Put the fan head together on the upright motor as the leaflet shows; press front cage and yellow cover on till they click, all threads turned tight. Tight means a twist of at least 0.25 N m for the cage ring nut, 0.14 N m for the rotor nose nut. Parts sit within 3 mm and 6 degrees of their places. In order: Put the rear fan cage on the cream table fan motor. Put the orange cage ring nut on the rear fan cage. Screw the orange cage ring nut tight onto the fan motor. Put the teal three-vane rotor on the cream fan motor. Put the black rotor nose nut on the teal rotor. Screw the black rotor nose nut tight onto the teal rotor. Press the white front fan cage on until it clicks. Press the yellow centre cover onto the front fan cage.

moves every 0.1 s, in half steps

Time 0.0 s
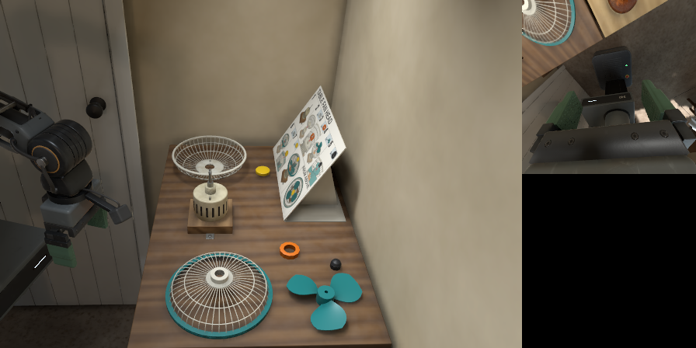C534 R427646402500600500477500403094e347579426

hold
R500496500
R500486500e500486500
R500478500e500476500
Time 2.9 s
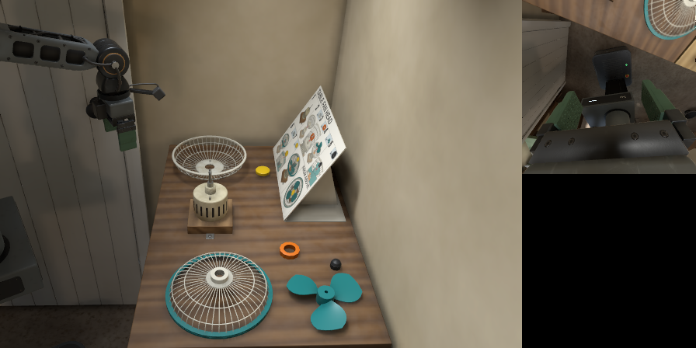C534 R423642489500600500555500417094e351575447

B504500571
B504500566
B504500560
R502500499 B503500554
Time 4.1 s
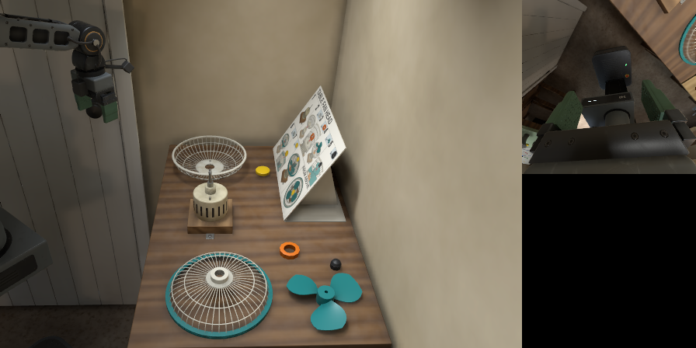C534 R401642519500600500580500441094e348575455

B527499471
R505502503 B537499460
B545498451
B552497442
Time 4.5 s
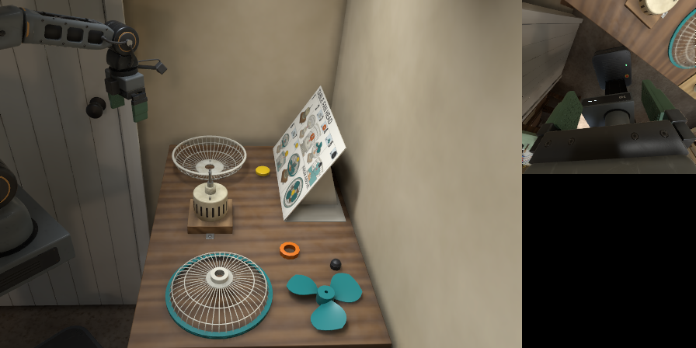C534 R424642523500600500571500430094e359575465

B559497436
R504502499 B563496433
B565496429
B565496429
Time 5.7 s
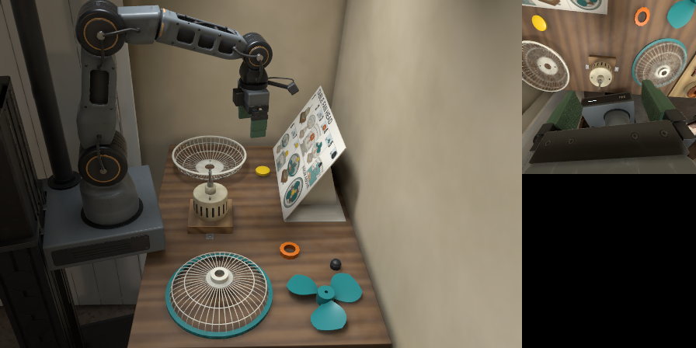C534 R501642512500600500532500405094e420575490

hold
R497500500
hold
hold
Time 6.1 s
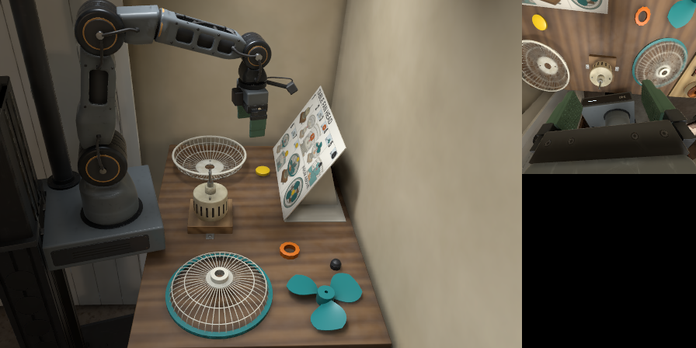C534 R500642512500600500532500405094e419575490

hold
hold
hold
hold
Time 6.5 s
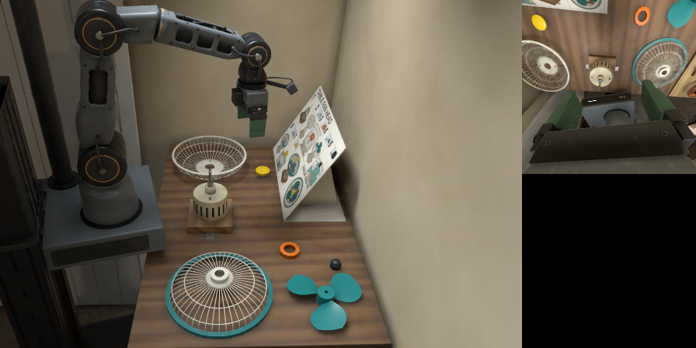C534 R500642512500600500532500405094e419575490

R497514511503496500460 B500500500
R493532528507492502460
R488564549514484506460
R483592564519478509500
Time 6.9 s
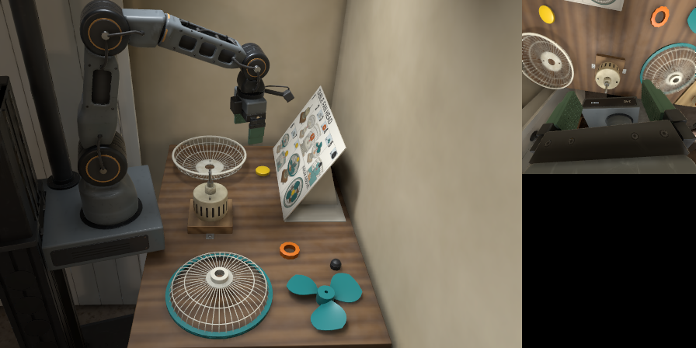C534 R498653520496600508540508409092e422575491

R482604571521476511500
R482606574522474512460
R480608576522474512460
R479608574522476512460
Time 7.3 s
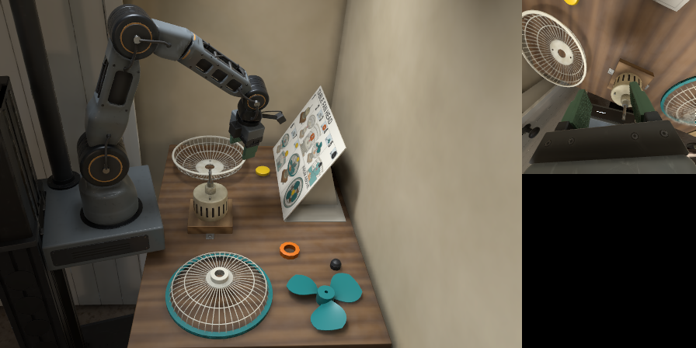C534 R494676536485597521555526420056e434579498

R477606573521476514467
R480604570519476515500
R483596564518480513500
R484582556515484511500
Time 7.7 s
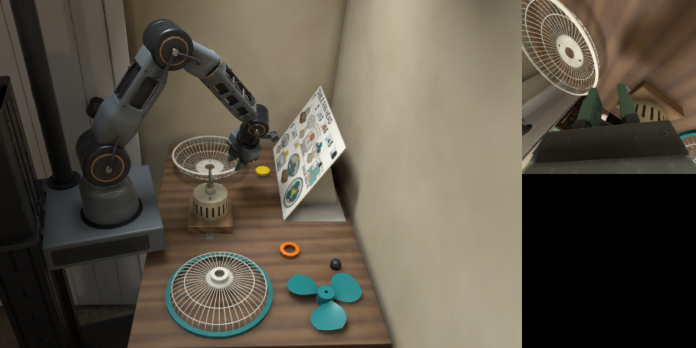C534 R489698551471591530563542434028e450589508

R487556539511488509500
R493534525508492506500
R498516510
hold
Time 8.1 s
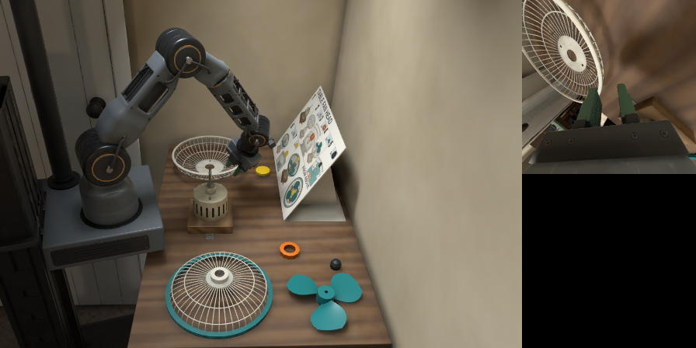C534 R488704555466588532564547440028e457595513

hold
hold
hold
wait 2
R506506516
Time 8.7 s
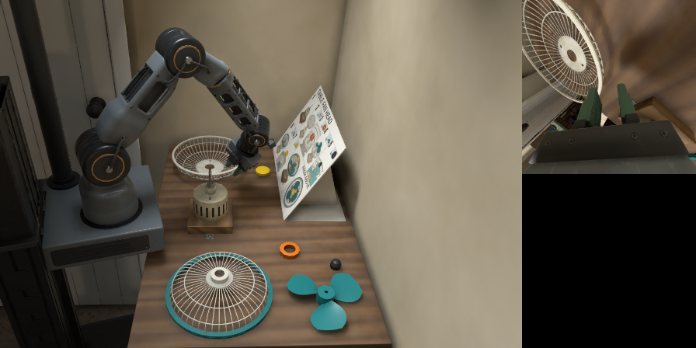C534 R488705555466588532564547439028e457595513

R514516533500498500500
R512532546
R505546547500498500500
R496550537
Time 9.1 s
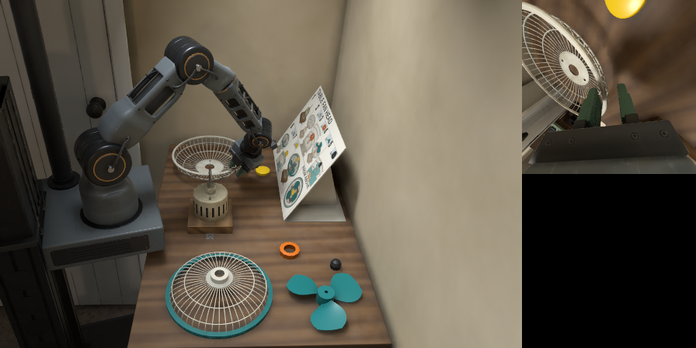C534 R490713565465588532565547440028e461602519

R488548525
R487536515
R491522508
hold
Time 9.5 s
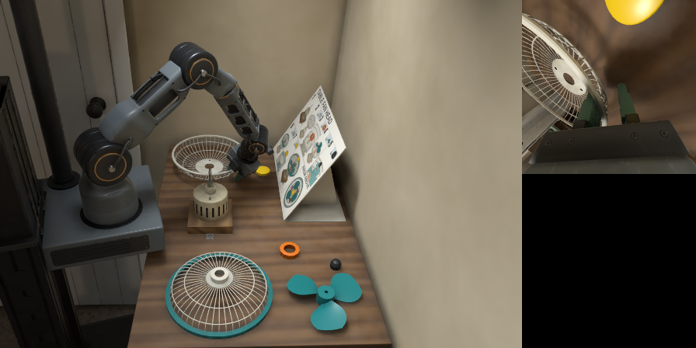C534 R488719568465588532565547440028e463607524

hold
R500500500
R500500500500500500472
hold
hold
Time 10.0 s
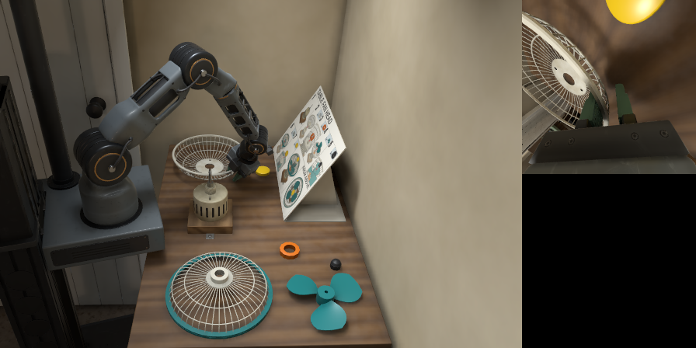C534 R487719568466588532565547440018e463607524

hold
hold
hold
hold
hold
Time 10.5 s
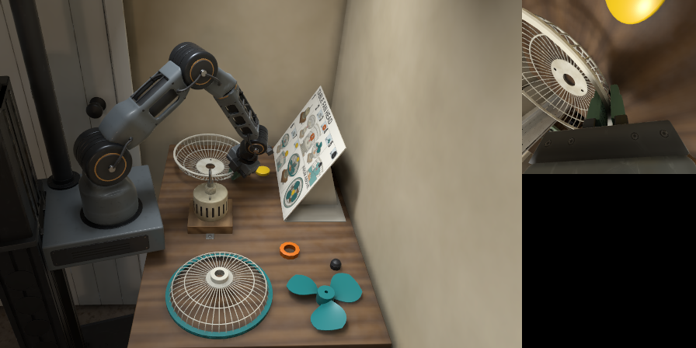C534 R488719568466588532565547440009e462607524

R501478499
R503450500
R503416503500494500500
R506390503501488501500
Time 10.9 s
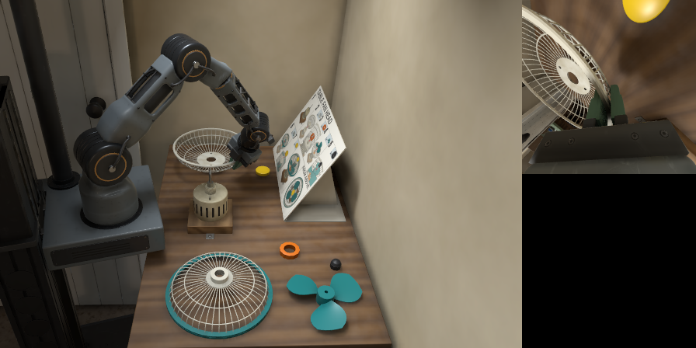C534 R488706568465589530567546442009e458601521

R510380491501486501500
R513384467500486503500
R514402438500488503500
R512420413501492501500
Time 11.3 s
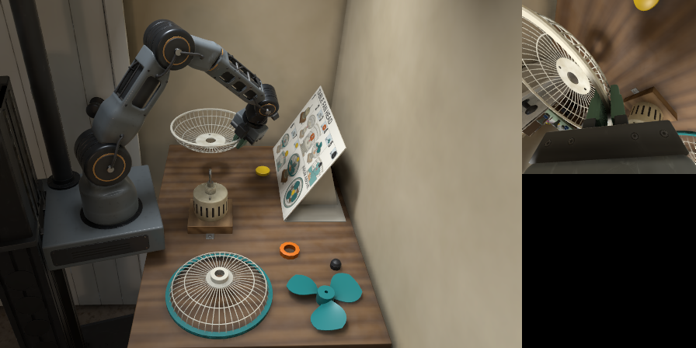C534 R491683559462589527573546449009e450590512

R510436396
R510444387
R510450384499502501500
R507450384499506501500
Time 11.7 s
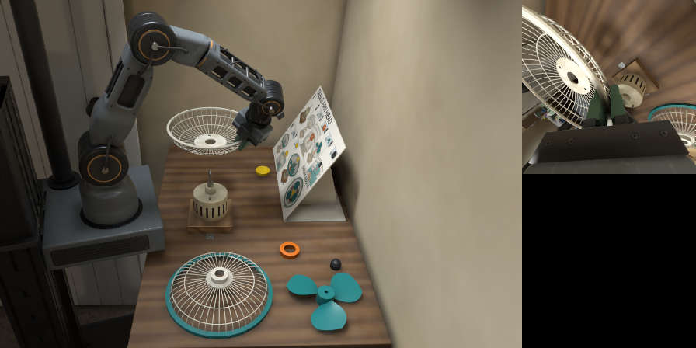C534 R493672537462589527573546449009e443583500

R505452384499508501500
R503454383501510501500
R502456381501512501500
R500464385499514501500
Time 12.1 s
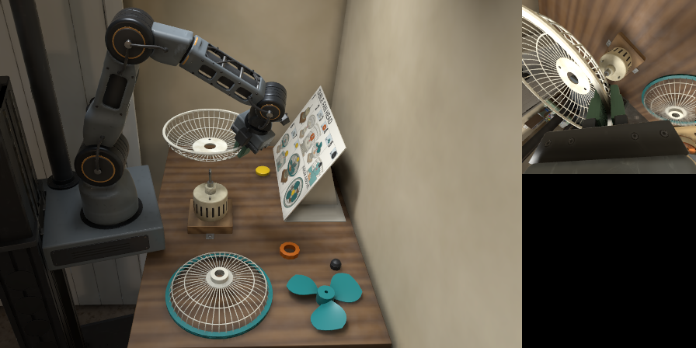C534 R494661512465589530569546444009e436579490

R499500411499512501500
R501536439
R503544470501502501500
R502534490
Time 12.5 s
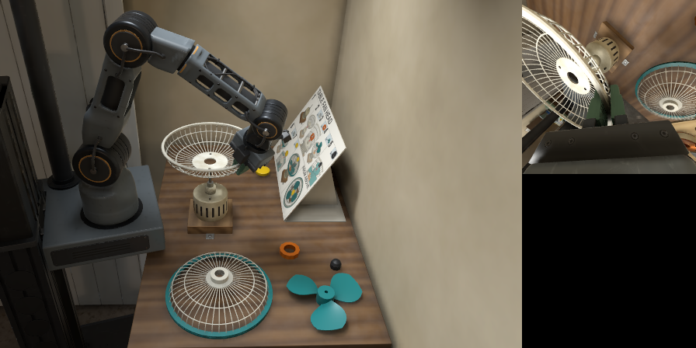C534 R494666497466589531566546440009e437579486

R499516499
R500504500
hold
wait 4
R500510500
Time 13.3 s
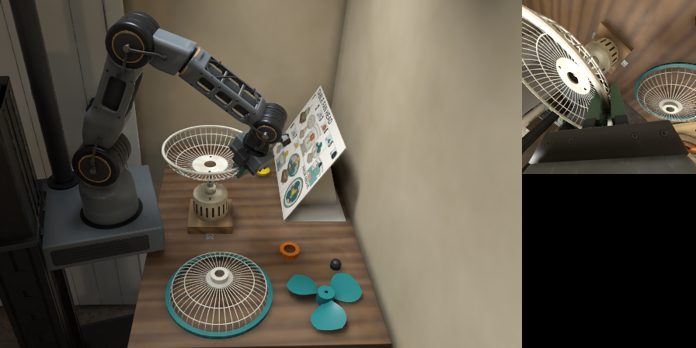C534 R494668497466589531566546440009e438580486

R500520500
R500532500
R499540501
R499538501
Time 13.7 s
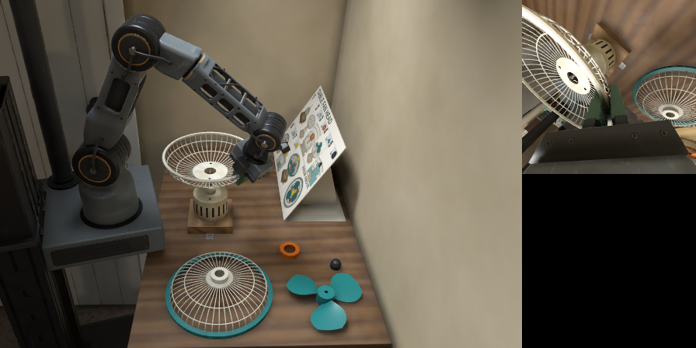C534 R494675498466589531566546440009e441581486

R500530500
R500520500
R500512500
R500506500501500501500
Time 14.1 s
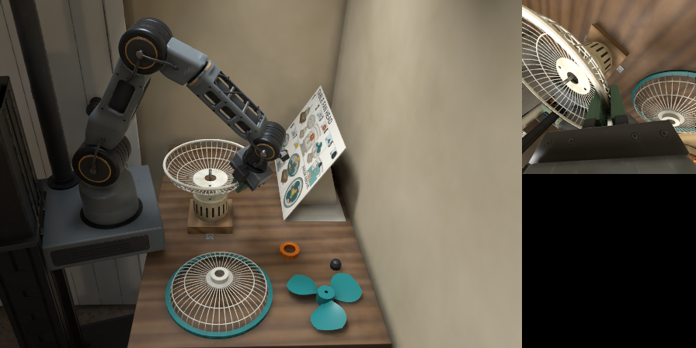C534 R494680498466589531566546440009e444582486

hold
hold
hold
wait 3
R499504501
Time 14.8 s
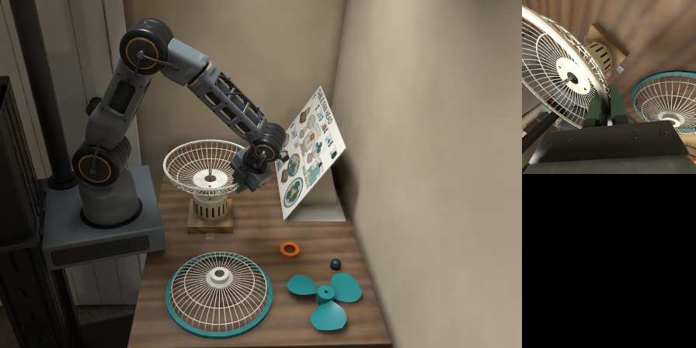C534 R494680498466589531565546440009e444582486

R500510503
R501514504
R501516504
R500512503
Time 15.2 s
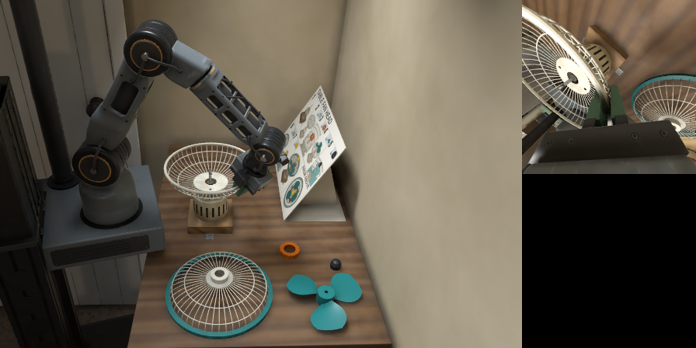C534 R494684498466589531565546440009e446583486

R499506501
R499502501
R500500500
hold
R500498500501500501500
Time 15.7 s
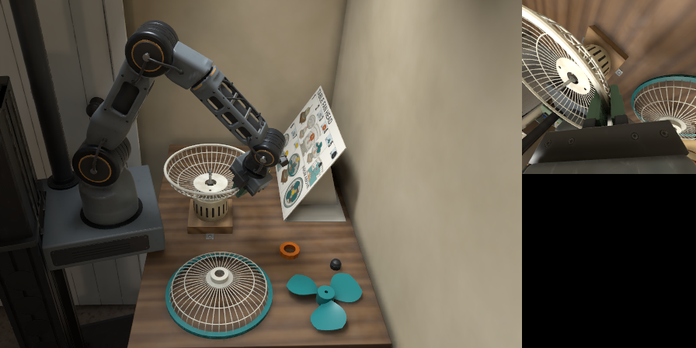C534 R494684499466589531565546440009e447584486

hold
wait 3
R500500497
R502504496
R502506496
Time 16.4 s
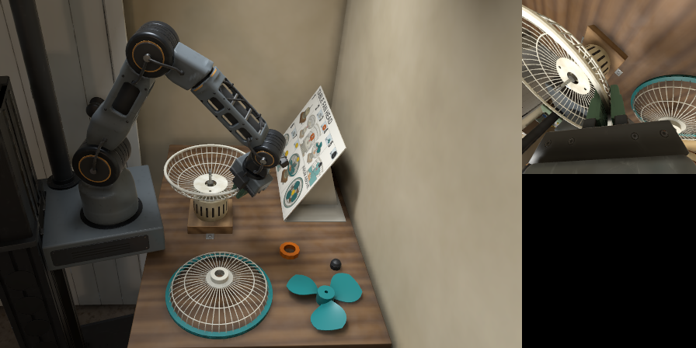C534 R494685498466589532565547440009e447584486

R501508499
R500510500
R500510500
R500510500
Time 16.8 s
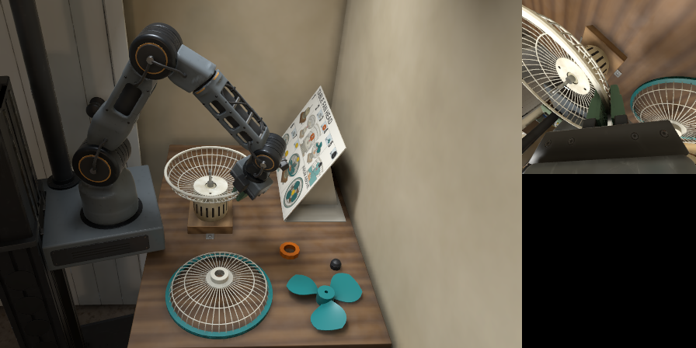C534 R494687498465588532565547440009e449585486

R501510499
R500510500
R500510500
R499510501
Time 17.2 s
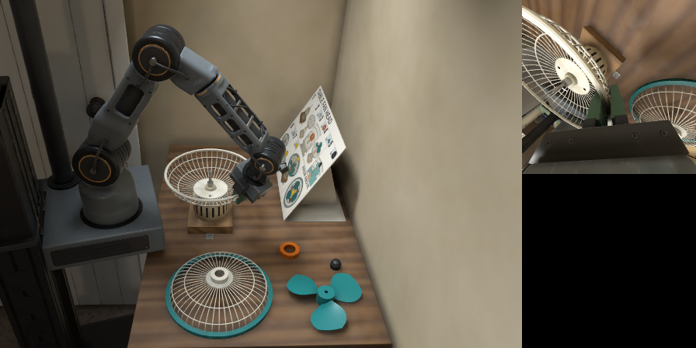C534 R494690498466588532565547440009e450586486

R499508501
R499508501
R499510501
R500508500
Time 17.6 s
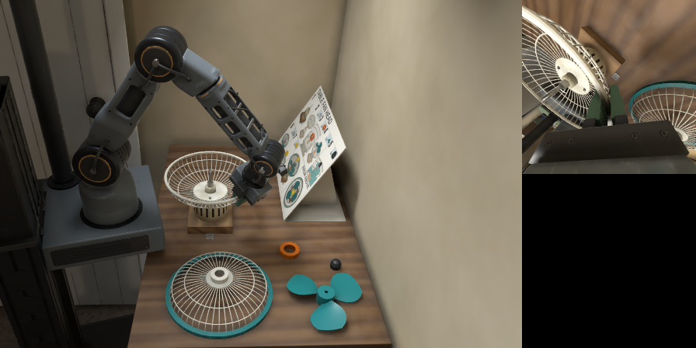C534 R494692498466588532565547441009e452586486

hold
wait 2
R500500500499500499519
hold
hold
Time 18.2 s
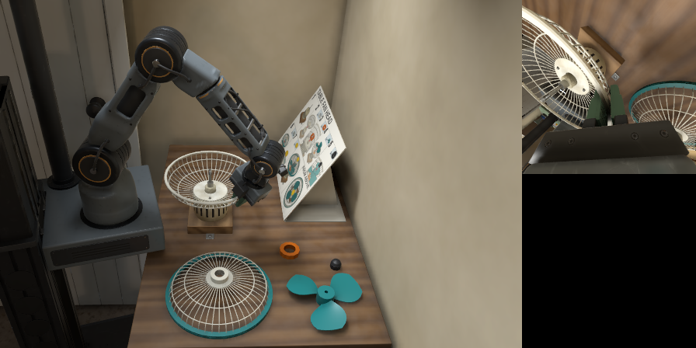C534 R494692498466589532565547440009e452586486

hold
hold
hold
hold
hold
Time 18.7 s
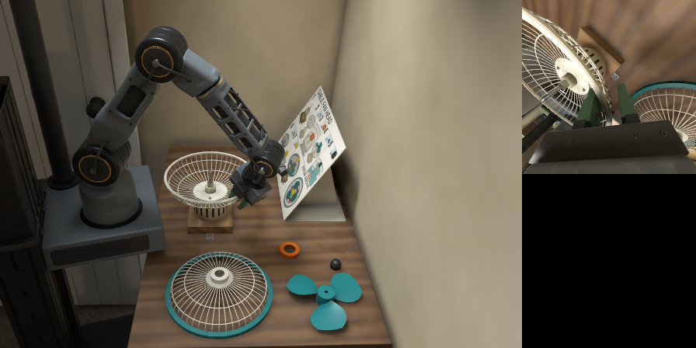C534 R494692498466589532565546440028e452586486

R507478493
R519458482500500500540
R545448466
R571458456499494499500
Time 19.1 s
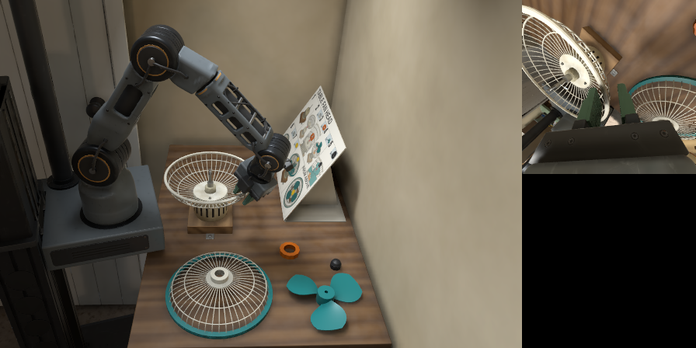C534 R499684494466589532566546440028e451586485

R585510457491462487500
R585566462484428474500
R583594469485408463500
R582598474488400457500
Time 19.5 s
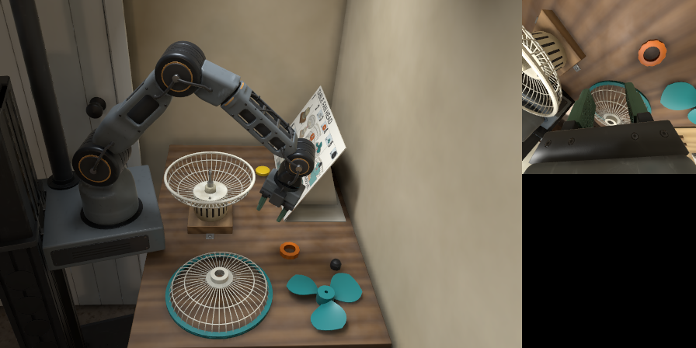C534 R517694486473596509592529474053e463595485

R574590477495406459500
R564576484503420465500
R544554489504442475500
R527534494504464483500
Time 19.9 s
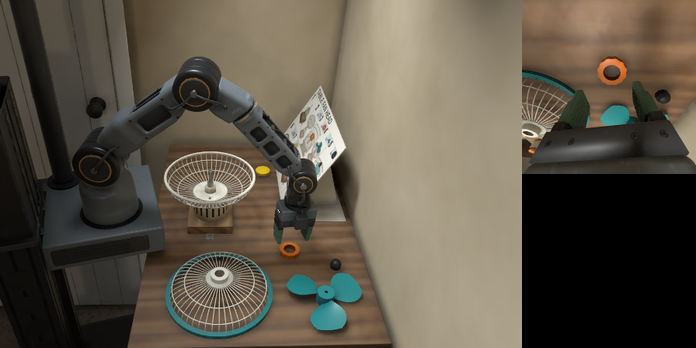C534 R531711482496600499595504531068e470602485

R513516499502482490500
R504504499
hold
hold
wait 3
